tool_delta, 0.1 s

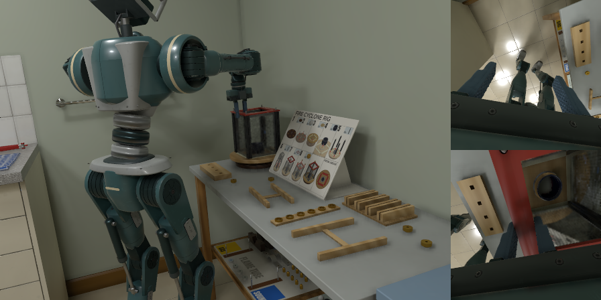R 55 250 1750, 3 100 3, 94 -4 35, 27. L -380 86 1724, 0 100 0, 98 0 -22, 91. Base. Camera 1251, -2 23 97, 100 8 0

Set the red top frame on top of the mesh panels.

R500500500500500500515 L500500500 B500500500
